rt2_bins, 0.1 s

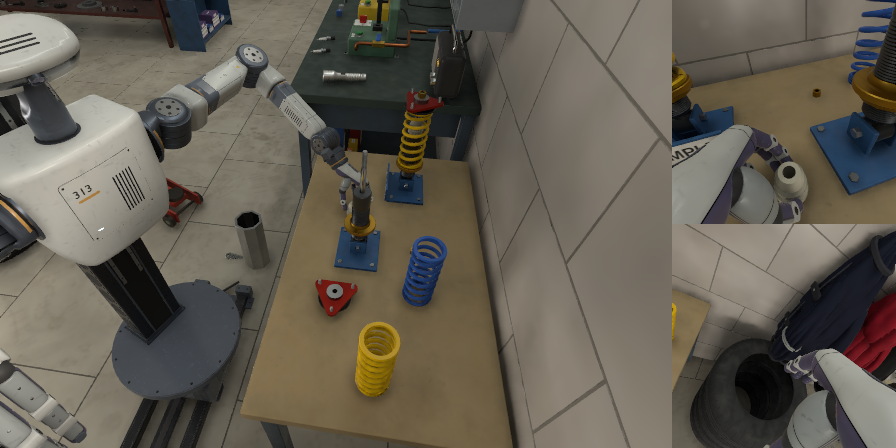R 547 -302 494, 0 0 -100, 100 0 0, 96, tips 15 -12 123, 21 106 124, 4 106 125, -13 107 122, -28 104 102. L 456 492 28, 20 -46 -87, -92 -40 0, 36, tips 15 -21 124, 24 -72 125, 6 -72 125, -10 -40 63, -21 -39 57. Base. Camera 838 -258 840, -35 59 -73, 86 52 0

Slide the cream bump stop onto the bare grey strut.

0 128 128 128 128 128 128 0 128 128 128 128 128 128 128 128 128 128 128 128 128 128 128 129 127 143 128 128 128 200 128 128 128 128 128 128 128 128 128 128 128 127 128 128 128 128 128 128
